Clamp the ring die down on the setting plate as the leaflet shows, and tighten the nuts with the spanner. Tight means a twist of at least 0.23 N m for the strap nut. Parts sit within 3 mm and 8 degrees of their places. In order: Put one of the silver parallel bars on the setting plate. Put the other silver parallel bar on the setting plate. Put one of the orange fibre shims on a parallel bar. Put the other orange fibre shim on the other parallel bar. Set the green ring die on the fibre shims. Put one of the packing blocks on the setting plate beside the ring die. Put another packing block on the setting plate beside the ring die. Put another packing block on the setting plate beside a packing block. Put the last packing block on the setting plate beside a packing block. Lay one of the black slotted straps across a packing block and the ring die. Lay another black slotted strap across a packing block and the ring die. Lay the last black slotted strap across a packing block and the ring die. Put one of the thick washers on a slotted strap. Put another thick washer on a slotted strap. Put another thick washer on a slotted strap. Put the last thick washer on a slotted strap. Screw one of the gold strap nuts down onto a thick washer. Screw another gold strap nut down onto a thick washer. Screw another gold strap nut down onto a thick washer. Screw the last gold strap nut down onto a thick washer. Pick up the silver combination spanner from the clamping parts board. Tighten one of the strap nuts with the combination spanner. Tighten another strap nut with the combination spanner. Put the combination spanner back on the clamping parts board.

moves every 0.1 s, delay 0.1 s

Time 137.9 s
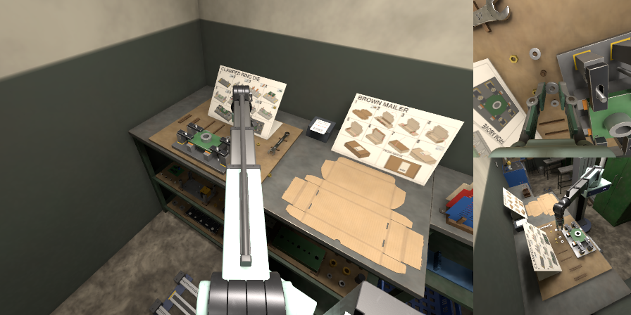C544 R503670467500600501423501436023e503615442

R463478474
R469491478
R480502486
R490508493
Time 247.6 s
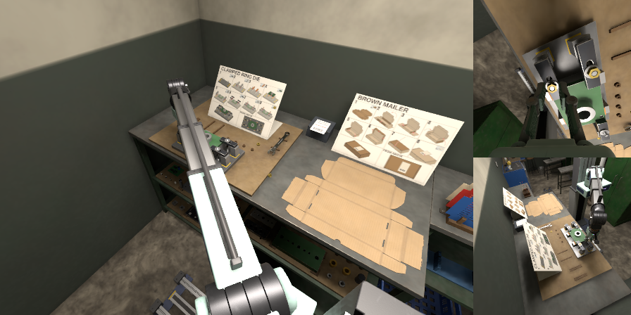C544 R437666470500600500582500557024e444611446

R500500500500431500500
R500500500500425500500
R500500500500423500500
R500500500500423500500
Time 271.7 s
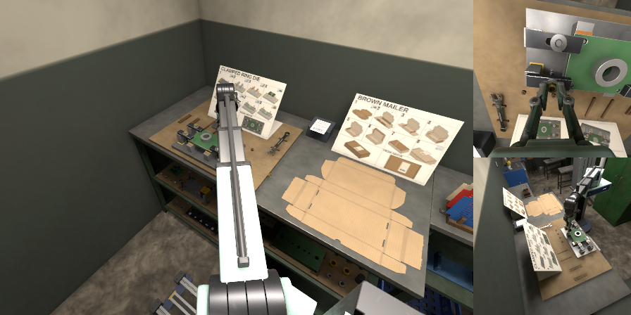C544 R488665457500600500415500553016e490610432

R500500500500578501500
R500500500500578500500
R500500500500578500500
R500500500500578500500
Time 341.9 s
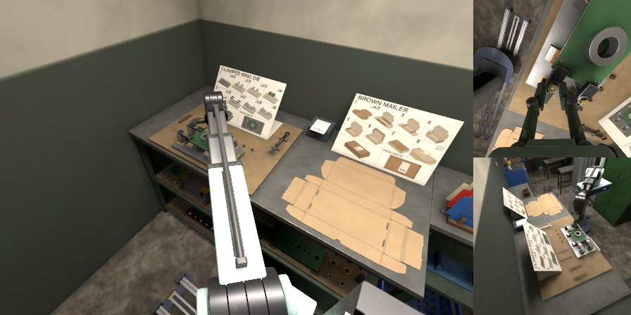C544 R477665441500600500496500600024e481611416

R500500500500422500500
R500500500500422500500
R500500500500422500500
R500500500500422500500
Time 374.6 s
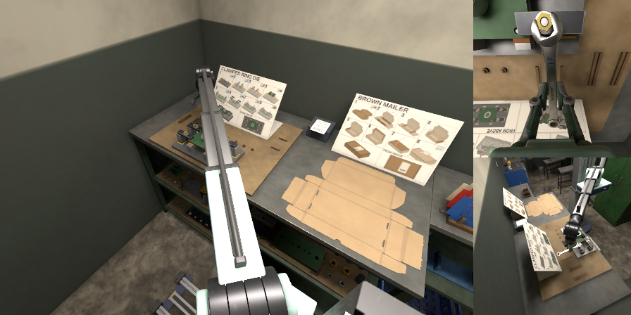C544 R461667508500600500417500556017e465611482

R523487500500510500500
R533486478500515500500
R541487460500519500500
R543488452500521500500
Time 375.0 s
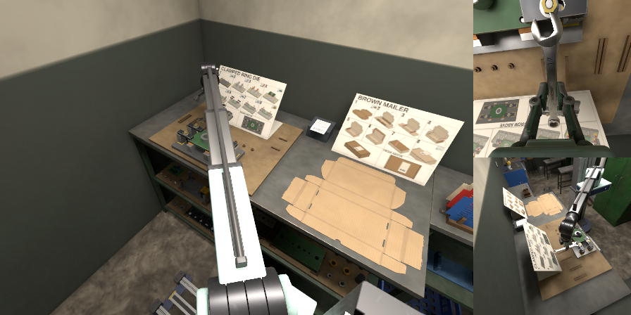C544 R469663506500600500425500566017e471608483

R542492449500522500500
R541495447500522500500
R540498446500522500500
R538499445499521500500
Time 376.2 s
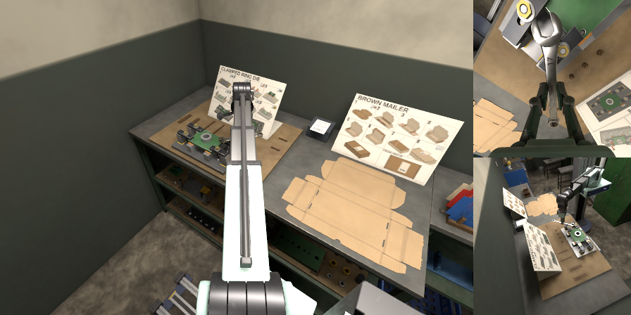C544 R506662452500600501484499599017e504608429

R503511477499513500500
R497510488
R496507495
hold
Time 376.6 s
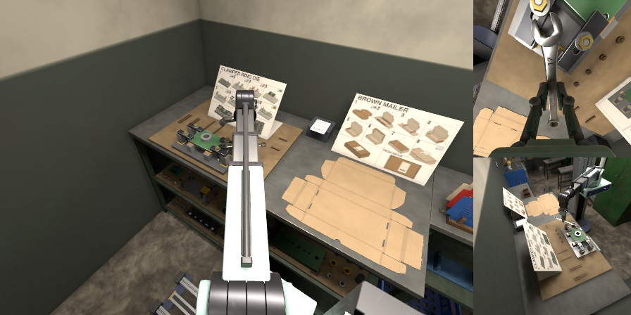C544 R507666444500600500497500600017e507611420

hold
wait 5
R499499500
R497499499
R494499499501499500500
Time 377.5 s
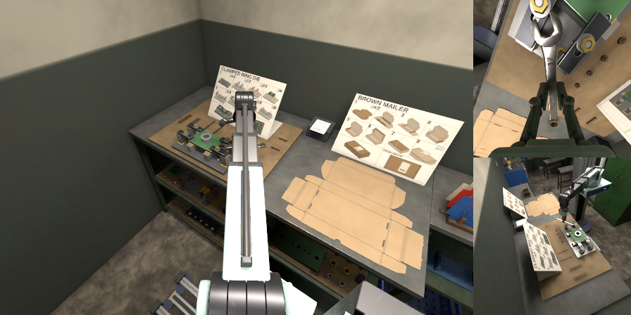C544 R507667444500600500497500600017e506612419

R493499498
R493499498
R493499498
R492500497
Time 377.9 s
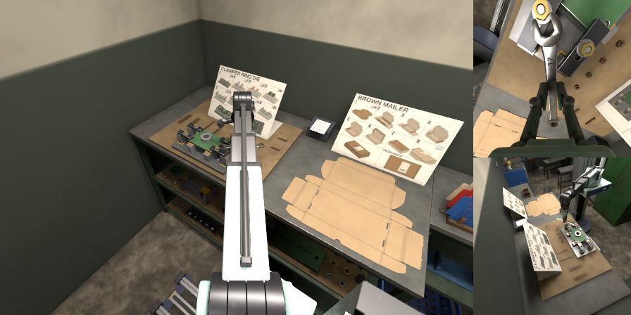C544 R505667444500600501497499600017e504612418

R492500497
R493500497
R493499497
R493499497
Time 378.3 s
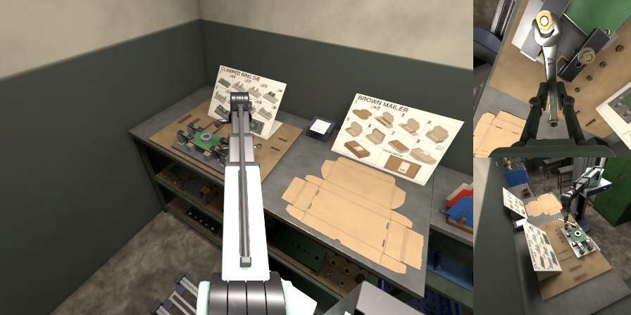C544 R502667443500600501497499600017e502612418

R494499498
hold
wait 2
R499500499499500501500
R499500495499505501500
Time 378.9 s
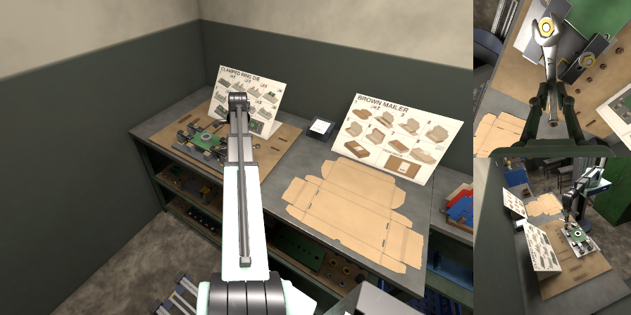C544 R501666442500600501497499600017e500612417

R499500490500511501500
R498500485500517500500
R497500482500521500500
R496500480500523500500
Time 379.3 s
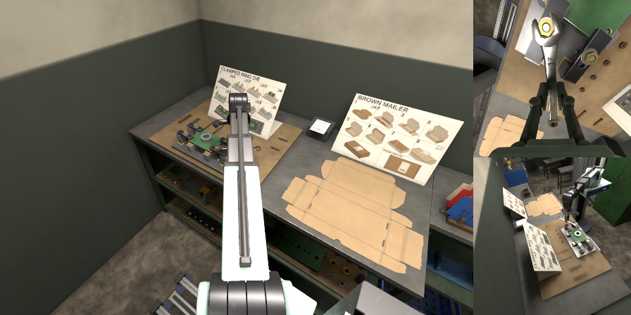C544 R501667440500600500508500600017e501612415

R494500480500525500500
R493500480500525500500
R491500480500525501500
R490500482500523501500
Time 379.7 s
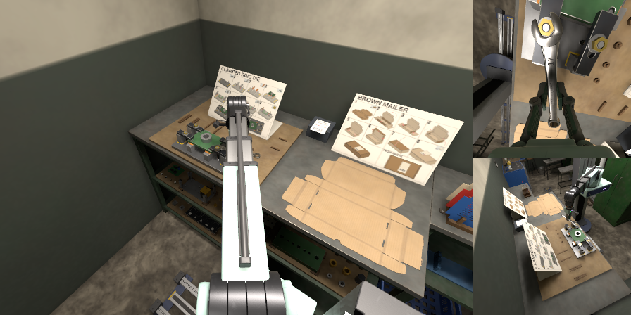C544 R499667434500600501535499594017e500612409

R490500484499521501500
R491500488499517501500
R493500491499512501500
R495500495500507501500
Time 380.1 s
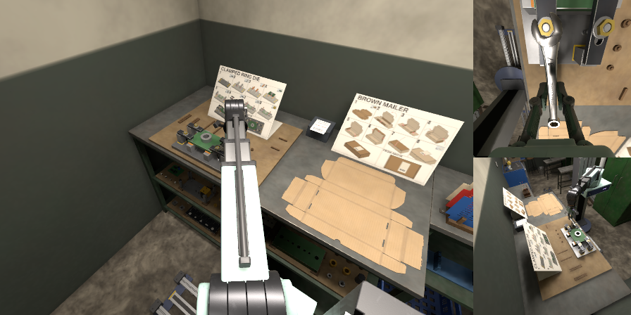C544 R497667429500600500556499583017e497612403

hold
hold
R498499499500501500500
hold
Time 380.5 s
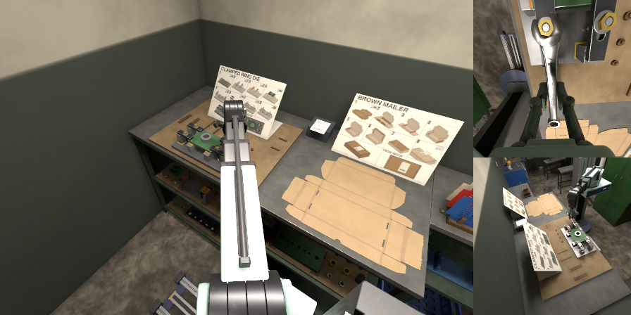C544 R496667427500600500561500579017e497612402

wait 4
R498500500
hold
hold
hold
R499500502500497501500
R502500503500495501500
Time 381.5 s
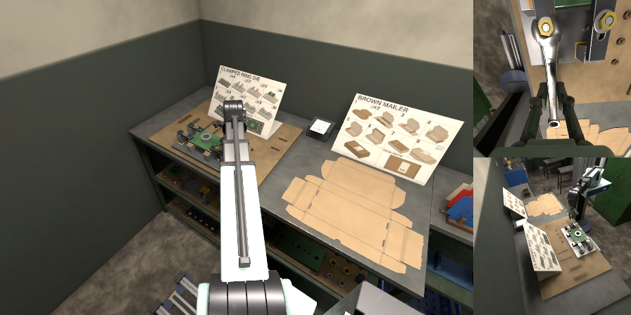C544 R496667427500600500562500579017e497612402

R509500500500495500500
R516498497500495500500
R524493493500493500500
R529488493500488500500
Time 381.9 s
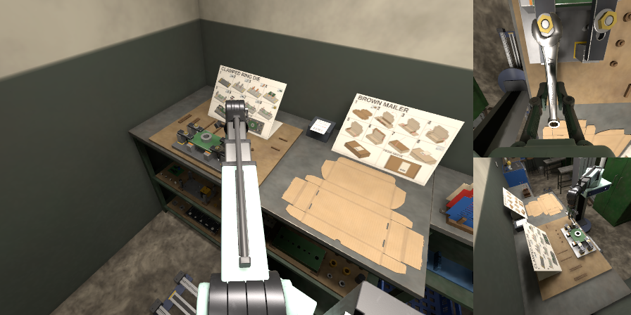C544 R499667427500600500558500581017e499612402

R534487500500476500500
R540490512500467500500
R546499528500462500500
R549508539500461500500
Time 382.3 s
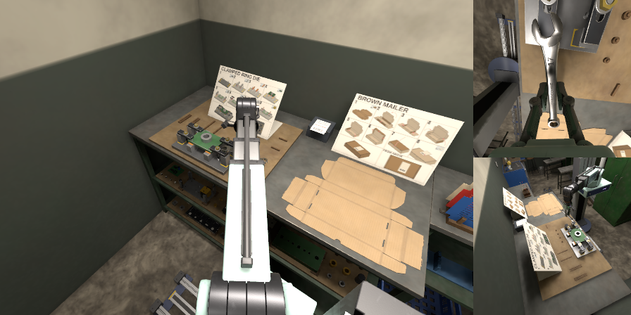C544 R509663427499600500538500592017e508609402

R550515547501464499500
R549519550501466499500
R547521552501466499500
R546523552500464500500
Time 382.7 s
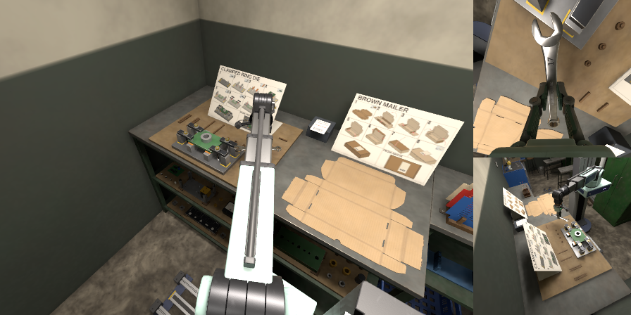C544 R526667441499600500497500600017e522612416

R546524552500462500500
R545524552500462500500
R545524551501464499500
R543523550501467499500
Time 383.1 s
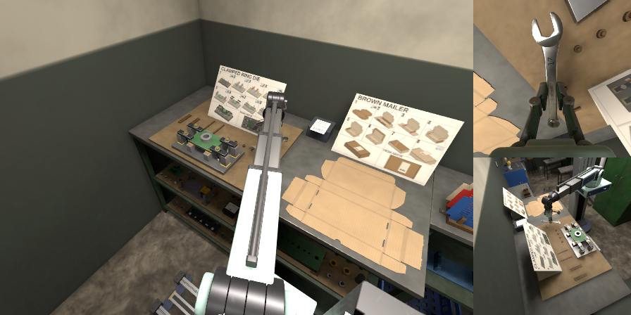C544 R541675458499600500456500590017e536619434

R537523542501469499500
R528521532500472500500
R517518519500479500500
R508515509500488500500
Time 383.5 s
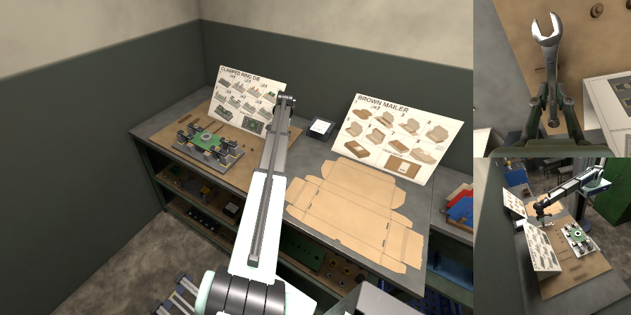C544 R554683473500600500426500568017e548626449

R502511503
R500508501
R500506500
R500505500
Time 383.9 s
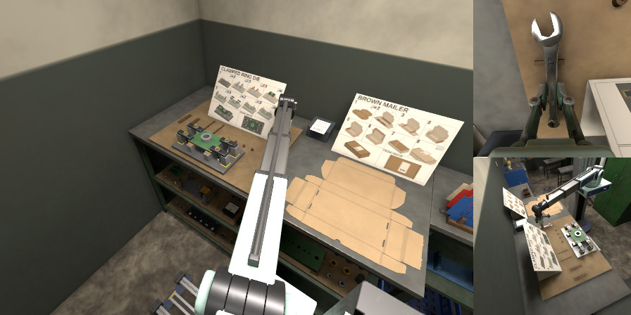C544 R556687475500600500420500560017e550630451

hold
hold
hold
hold
hold
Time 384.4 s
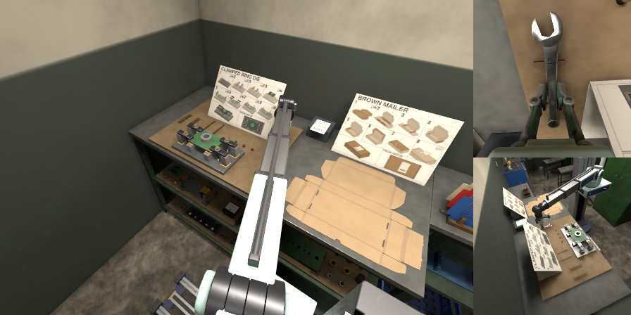C544 R556689475500600500420500560017e550631451

hold
R500500500500500500519
hold
hold
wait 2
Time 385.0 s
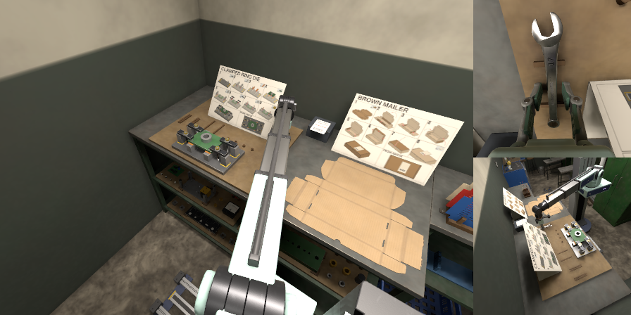C544 R556689475500600500420500560036e550631451

hold
R500492500
R500482500
R500466500
R500454500
R500451500
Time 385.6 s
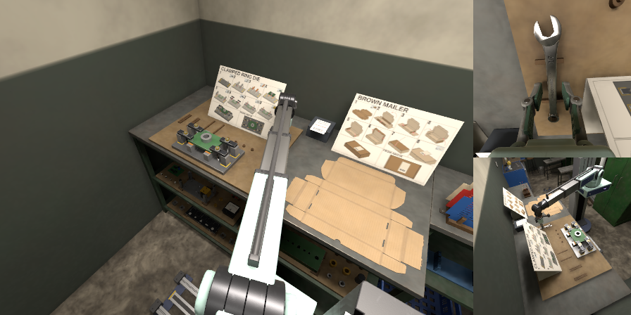C544 R556684475500600500420500560036e550626451

R500456500
R500468500
R500479500
hold
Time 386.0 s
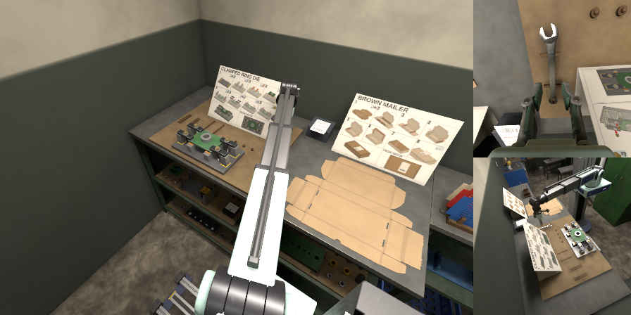C544 R556669475500600500420500560036e550613451

R500496500
hold
R500499500
hold
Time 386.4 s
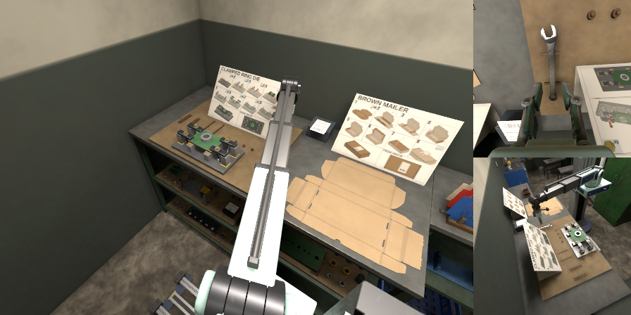C544 R556666475500600500420500560036e550611451

hold
hold
hold
hold
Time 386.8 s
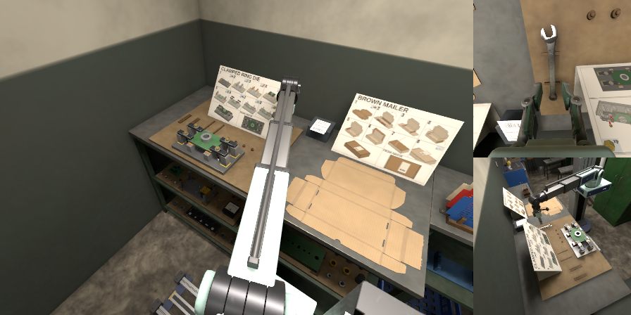C544 R556666475500600500420500560036e550611451

hold
hold
hold
hold
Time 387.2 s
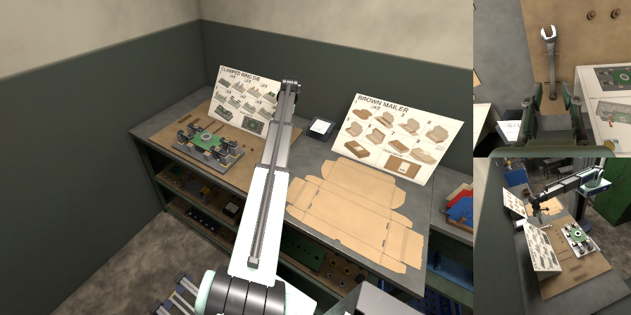C544 R556666475500600500420500560036e550611451

done
